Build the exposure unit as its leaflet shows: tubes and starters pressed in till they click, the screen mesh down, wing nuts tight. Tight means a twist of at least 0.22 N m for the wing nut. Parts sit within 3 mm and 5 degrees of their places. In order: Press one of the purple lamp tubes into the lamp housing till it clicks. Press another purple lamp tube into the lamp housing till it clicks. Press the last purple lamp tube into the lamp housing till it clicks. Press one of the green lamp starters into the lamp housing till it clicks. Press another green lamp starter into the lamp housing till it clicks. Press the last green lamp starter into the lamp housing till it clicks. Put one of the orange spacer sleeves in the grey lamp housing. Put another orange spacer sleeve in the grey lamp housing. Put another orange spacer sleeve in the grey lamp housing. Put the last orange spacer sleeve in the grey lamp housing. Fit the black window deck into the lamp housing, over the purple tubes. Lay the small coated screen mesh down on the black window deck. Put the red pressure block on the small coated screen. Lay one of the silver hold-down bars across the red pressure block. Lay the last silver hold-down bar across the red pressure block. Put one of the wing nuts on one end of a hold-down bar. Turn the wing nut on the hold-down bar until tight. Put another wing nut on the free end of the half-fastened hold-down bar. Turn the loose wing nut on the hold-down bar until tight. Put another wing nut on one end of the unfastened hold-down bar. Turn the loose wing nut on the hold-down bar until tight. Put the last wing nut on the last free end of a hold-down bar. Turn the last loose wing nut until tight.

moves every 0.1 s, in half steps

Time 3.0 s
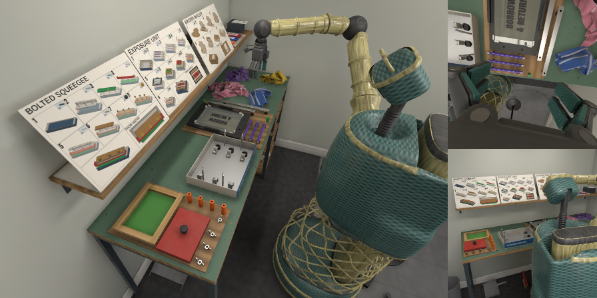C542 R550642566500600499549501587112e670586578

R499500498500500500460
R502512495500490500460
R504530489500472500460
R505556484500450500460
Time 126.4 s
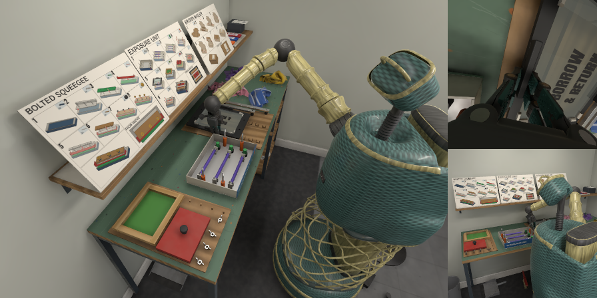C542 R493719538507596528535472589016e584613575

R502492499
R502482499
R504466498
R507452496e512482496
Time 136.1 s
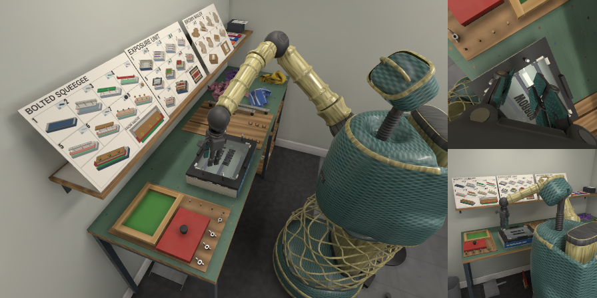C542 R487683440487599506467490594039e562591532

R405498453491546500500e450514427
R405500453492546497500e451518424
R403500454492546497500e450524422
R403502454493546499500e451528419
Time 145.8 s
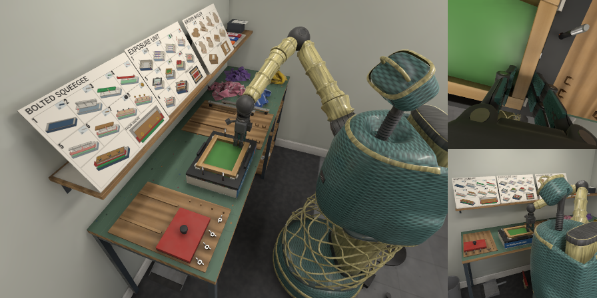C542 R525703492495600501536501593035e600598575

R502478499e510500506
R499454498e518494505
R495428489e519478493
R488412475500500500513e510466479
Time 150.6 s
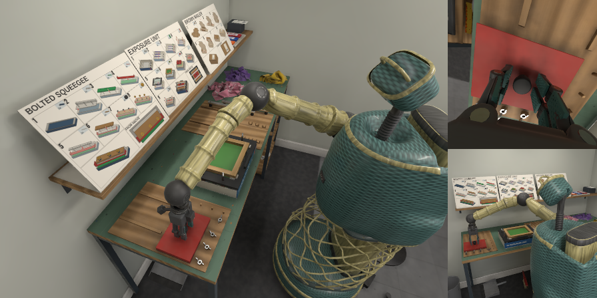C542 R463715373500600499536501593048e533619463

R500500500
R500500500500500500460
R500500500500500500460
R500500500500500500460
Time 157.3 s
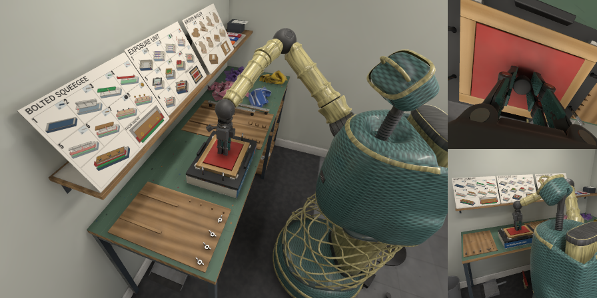C542 R504696470500600499535501594029e577595556

hold
hold
hold
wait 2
R502480499
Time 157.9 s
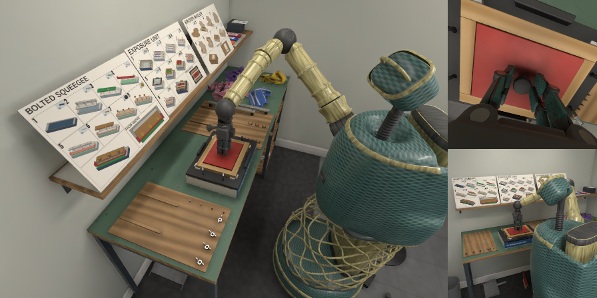C542 R504696470500600499535501594040e577595556

R501456502
R505436520e536486518
R512432543500500500491e549492536
R520458572e558506554
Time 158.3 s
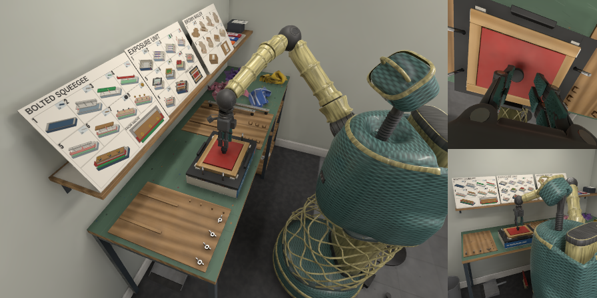C542 R506684475500600499535501594038e585592560

R527490594e562522567
R528506602e564532571
R528508602e565536568
R528508600e565540564
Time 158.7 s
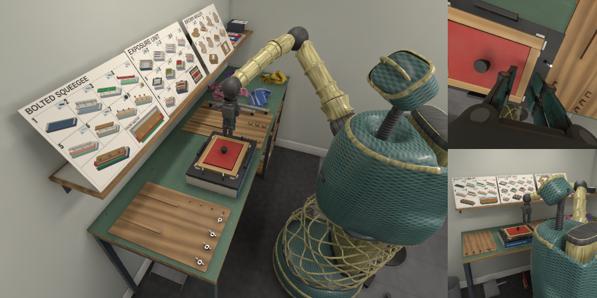C542 R512683497500600498535502594031e599599575

R528508600e566542561
R528508602e567544558
R528508602504500500500e568548556
R528508602e568554551
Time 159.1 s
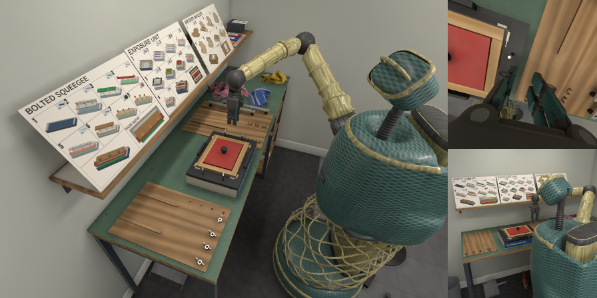C542 R517685516500600498535502594031e615610589

R528508602e568556547
R528508602e567560545
R528508602e563562540
R528506600e561566537
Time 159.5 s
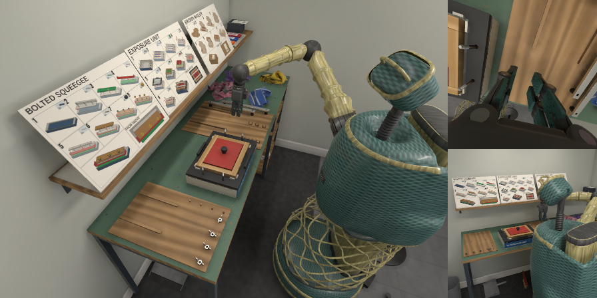C542 R524687542500600499535501594031e630624599

R528506600e557574534
R528508600e553594534
R528508602e550594529
R528510602e545592522
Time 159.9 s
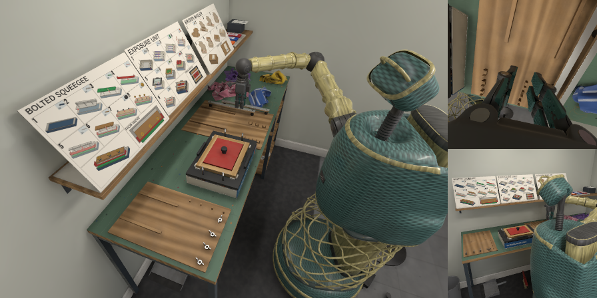C542 R530688564499600499534502594031e643643607

R528508600e539584516
R528512600e537576511
R526516597e533572508
R521530579
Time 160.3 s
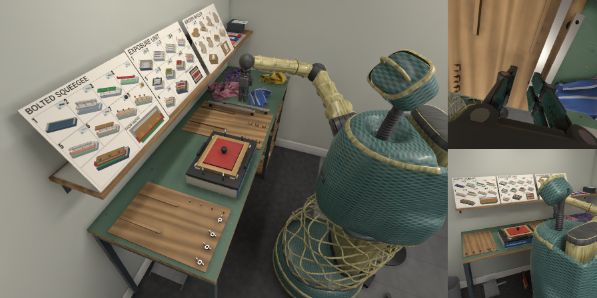C542 R537691586499600498534502594031e651662609

R517544556
R509542531
R504534512
R500522500
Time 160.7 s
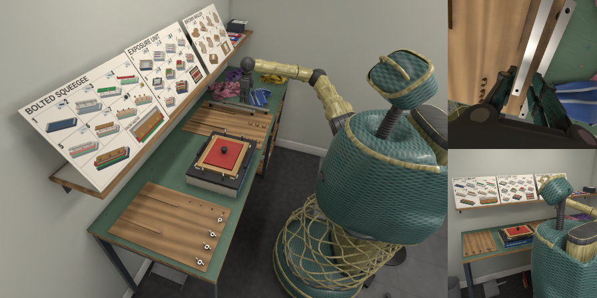C542 R539700595500600499534501594031e655669610

R500514496
R501506493
R501504493
hold
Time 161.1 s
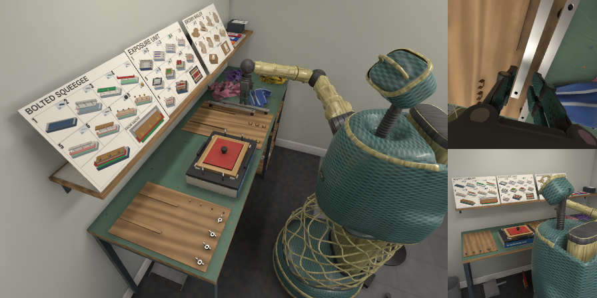C542 R539702595500600499535501594031e655669610

R498502496
R499502498
hold
hold
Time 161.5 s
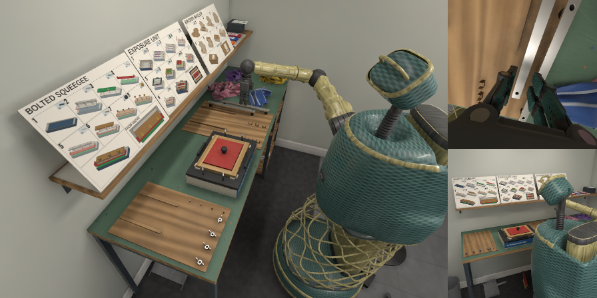C542 R539703595500600500534500594031e655669610

hold
hold
hold
hold
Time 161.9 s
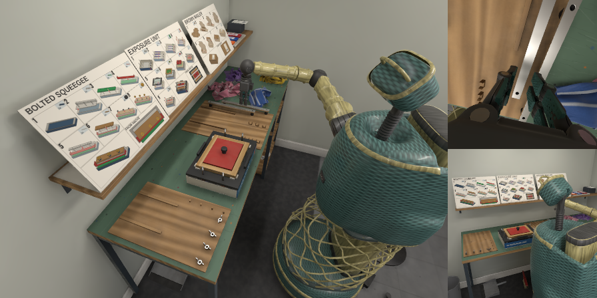C542 R539703595500600500534500594031e656670610

R501504506
hold
hold
hold
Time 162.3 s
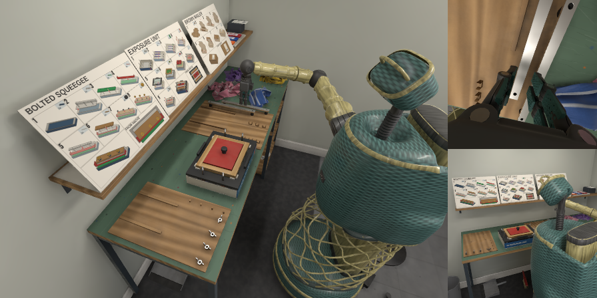C542 R539704596500600499535501594031e656670610

R487510500
R474522506502502499500
R465530511
R463534512
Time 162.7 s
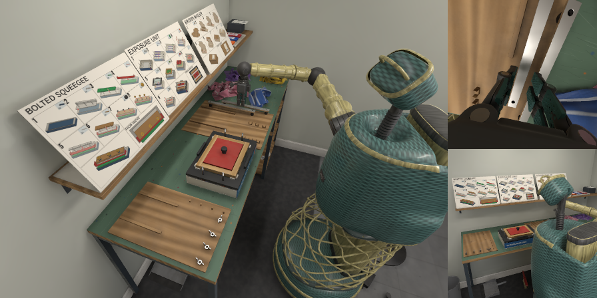C542 R535707597501600500535500594031e652665610

R475532508
R488526504
R497518499
R500514500
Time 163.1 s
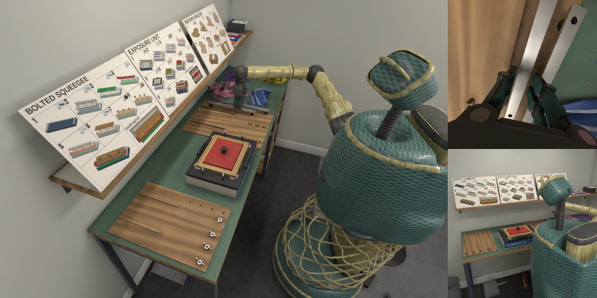C542 R531714599501600500535500594031e649663609

R500510500
R500506500
R500504500
hold
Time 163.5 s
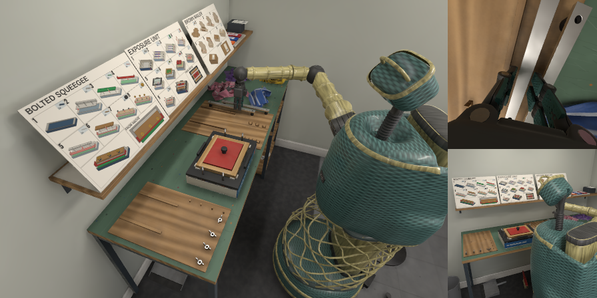C542 R530715599500600500535500594031e650663609

hold
R500500500500500500469
hold
R501498497
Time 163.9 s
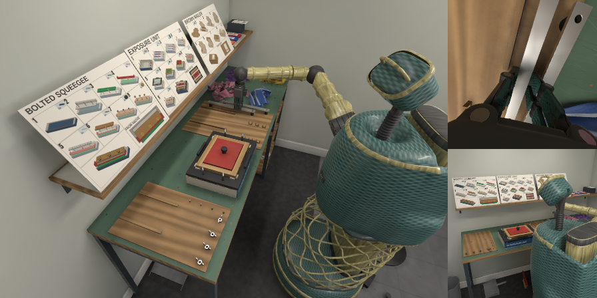C542 R530716599500600500535500594024e650663609

hold
hold
hold
hold
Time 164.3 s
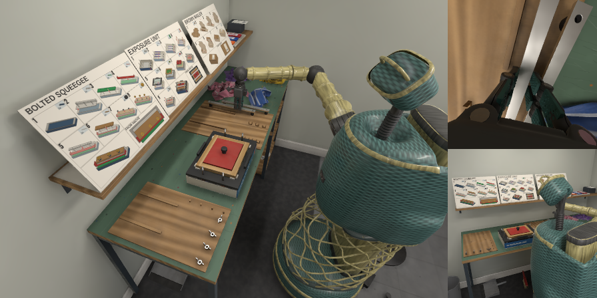C542 R530716599500600500535500594024e650663609

hold
R499494494
R500492491
hold
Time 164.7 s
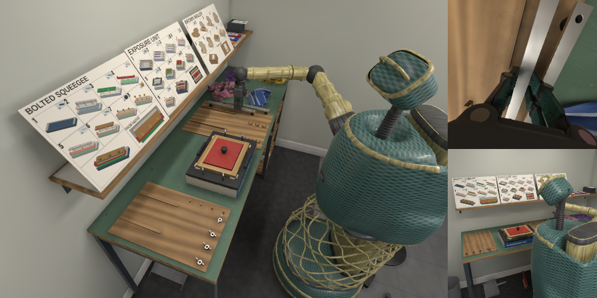C542 R530716599501600500535500594024e649663609

hold
hold
R500480496
R498466487501496502500
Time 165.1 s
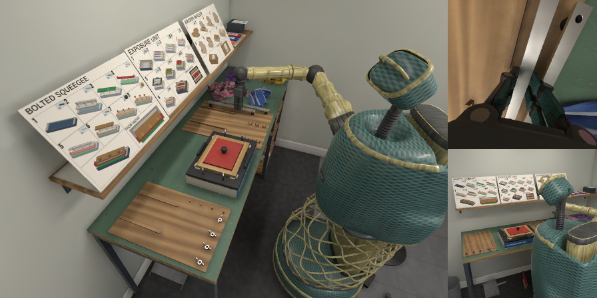C542 R530714599501600500535500594024e649662609

R490460462501486502500
R482462437500478500500
R475462419500470500500
R473462406500466500500
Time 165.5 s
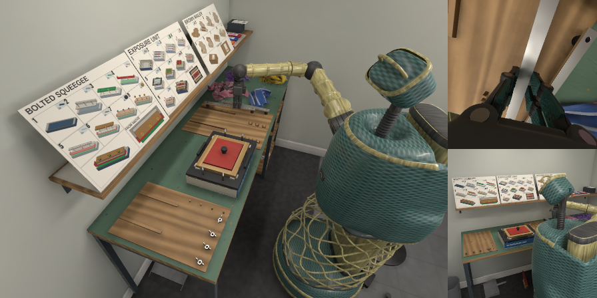C542 R527706587501600500520500598024e644654608

R474462403501466502500
R472464404499466503500
R473466406498464501500e461464488
R473468411498464501500
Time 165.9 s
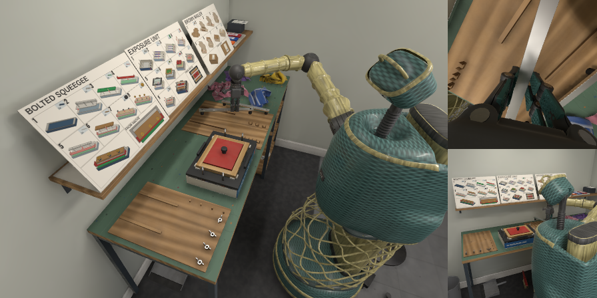C542 R521698566500600501493499600024e633641605

R472470413498466501500
R474470417498466501500
R476472420498466501500
R476472420496466502500e451460473
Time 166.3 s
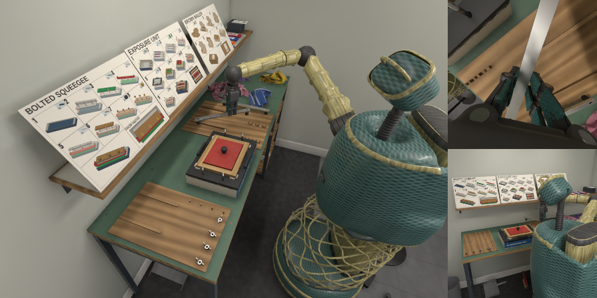C542 R515692546501600501466499594024e622629600

R472466413496464502500e447462470
R473464406498464501500e446458467
R473464406498466501500e444456463
R473464411498466501500e445458461
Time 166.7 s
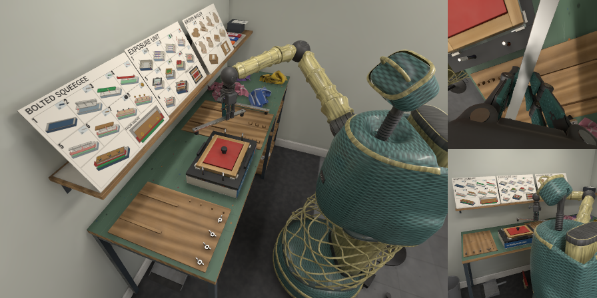C542 R509684526501600500442500581024e609620592

R474466412498466501500e444462459
R473466411498466501500e445464456
R472464409499464503500e446466453
R472466409499464503500e445470452
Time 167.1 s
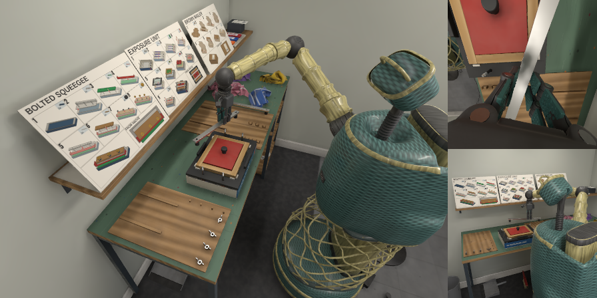C542 R504678509501600500424501565024e597611582

R473468411498466501500e444472450
R474474412498468501500e446476449
R479498426498472501500
R484520445498478501500
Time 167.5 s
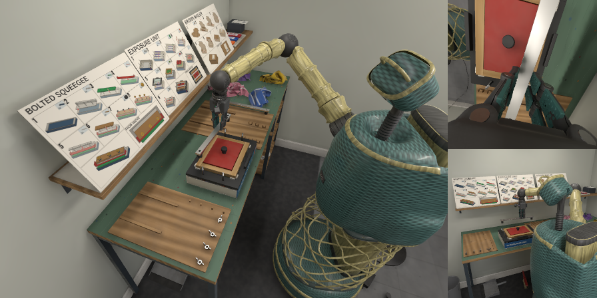C542 R498673488500600500409500541024e584606570

R491530469498488501500
R496528487498496501500
R500520496
R502514499
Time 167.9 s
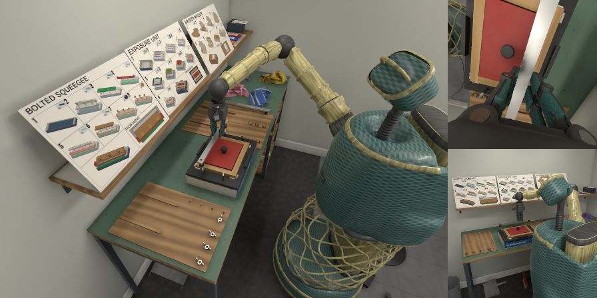C542 R497679484500600500407500536024e580607568

R500510500
R500506500
hold
R502500499498498501500
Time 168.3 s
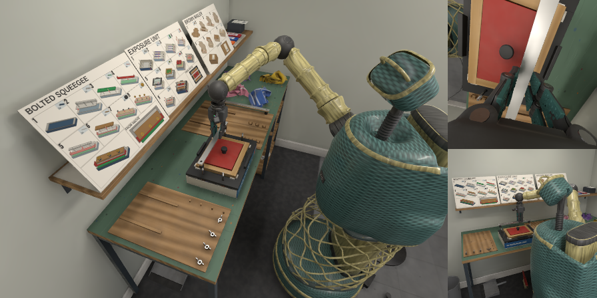C542 R497681484500600500407500536024e580607568

hold
hold
hold
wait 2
R500498500
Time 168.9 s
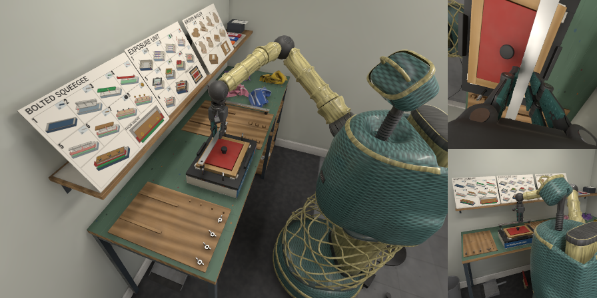C542 R497681484500600499406500535024e580607569

Re497508504
R500498500
hold
hold
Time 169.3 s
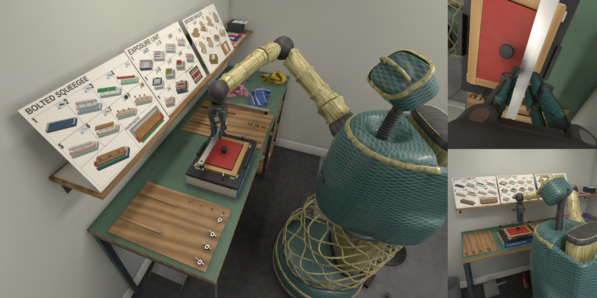C542 R497681484500600499406500535024e580608569

hold
R502506504500502500500
R502516508
R501520506
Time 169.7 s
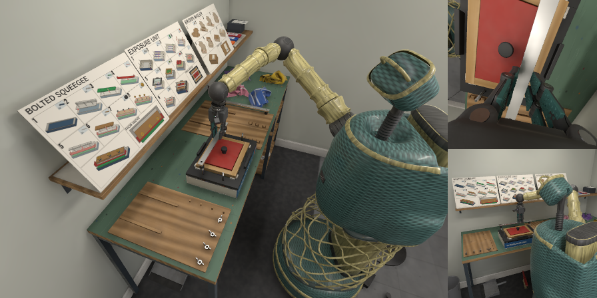C542 R497684485500600499407500536024e580609570

R501518502
R502516499
R501522497
R499524498
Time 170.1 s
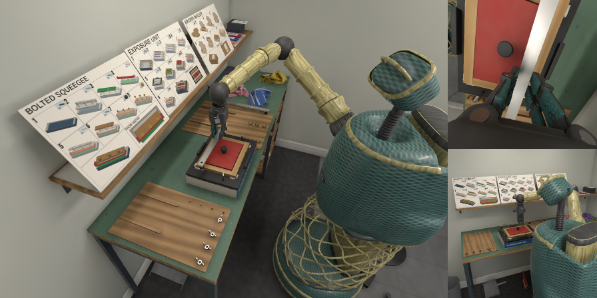C542 R497684485499600500407499536024e580609570

hold
hold
R500514500
R499506498
R498504496
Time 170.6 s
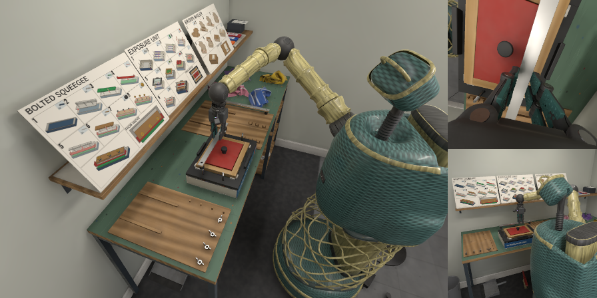C542 R497684485500600499407500536024e580609570

R499504494
hold
hold
R500506500
R500508500
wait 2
R501506502
R502504504
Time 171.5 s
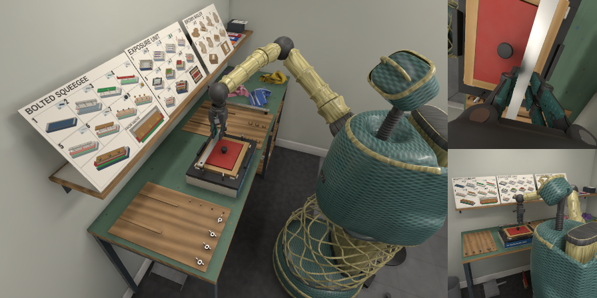C542 R497684485500600499407500536024e580609569

R503504505
R504504507e500508504
Re497508504
hold
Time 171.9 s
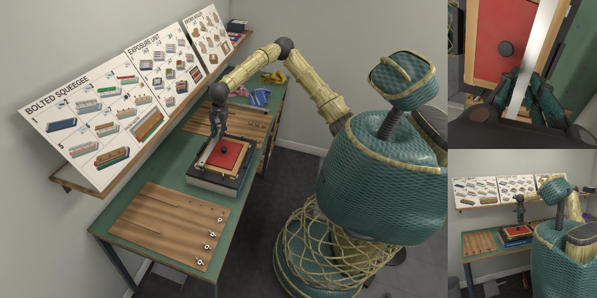C542 R497684485500600499407500536024e581610570

R498506501
R498508501
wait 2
R500502500
R499496498
R499492498
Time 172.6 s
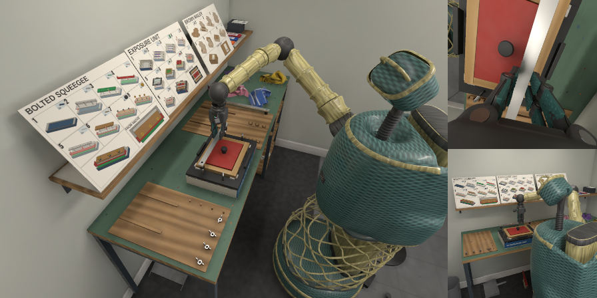C542 R497684485500600499407501536024e581610570

R499488498
R498490496
R499492498
R499494498500500500500
